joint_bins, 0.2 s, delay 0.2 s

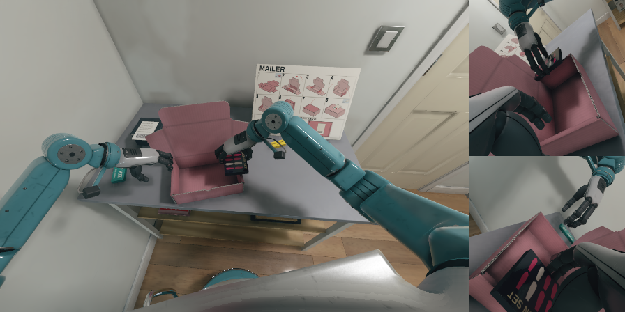R joints 42 25 -38 101 60 -78 -44, 485 -88 114, 21 -3 -98, 10 99 0, 75, tips 15 3 125, 21 93 125, 4 93 125. L joints 35 40 -30 109 69 -72 -33, 467 167 128, 11 -5 -99, -35 93 -9, 60, tips 15 -9 124, 21 -84 125, 4 -84 125. Torso joints 332. Base. Camera 134 -15 581, 61 -12 -78, -19 -98 0

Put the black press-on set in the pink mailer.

121 123 122 112 123 143 113 160 128 128 128 128 128 128 127 128 128 128 128 128 128 128 128 128 160 128 128 128 128 128 128 128 128 128 128 128 128 128
